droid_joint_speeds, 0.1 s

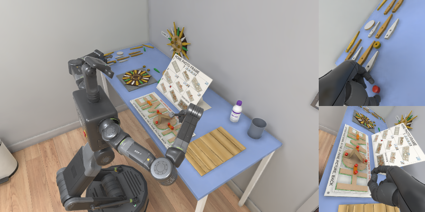R joints 113 75 -88 107 120 -76 -30, 402 -290 205, 0 0 -100, 42 91 0, 0, tips 33 78 94, 29 109 121, 5 40 64, -10 38 59, -22 38 55. L joints 101 94 -108 58 75 -49 33, 315 830 19, 0 0 -100, -49 -87 0, 15, tips 15 -26 124, 15 -68 126, 6 -43 74, -10 -40 66, -21 -39 60. Torso joints 274. Base. Camera -135 -930 1068, 38 65 -66, 86 -51 0

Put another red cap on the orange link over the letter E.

[0.00, 0.00, 0.00, 0.00, 0.00, 0.00, 0.00, 1.00, 0.000, 0.000, 0.000, 0.000, 0.000, 0.000, 0.000, 0.000, 0.000, 0.000, 0.000, 0.000, 0.000, 0.000, 0.000, 0.00, 0.00, 0.00, 0.00, 0.00, 0.00, 0.00, 0.84, 0.000, 0.000, 0.000, 0.000, 0.000, 0.000, 0.000, 0.000, 0.000, 0.000, 0.000, 0.000, 0.000, 0.000, 0.000, 0.000, 0.000, 0.000, 0.00]
